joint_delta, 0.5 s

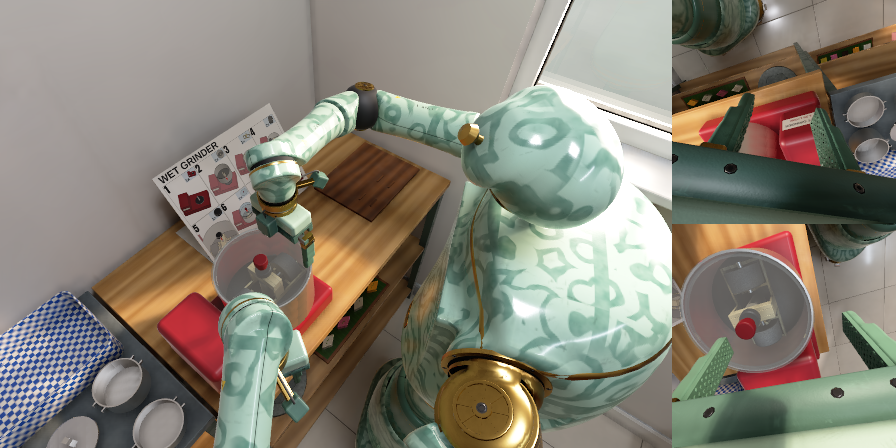R joints 92 12 -78 95 -135 127 150, 412 -1 340, 0 0 -100, -93 37 0, 110. L joints 70 58 -56 134 144 -139 78, 325 241 311, 0 1 -100, 75 66 1, 58. Torso joints 447. Base. Camera 165 385 968, 21 -58 -78, -94 -34 0

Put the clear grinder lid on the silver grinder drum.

R503498500500505506500500 L501500499500500500501500 B500500500
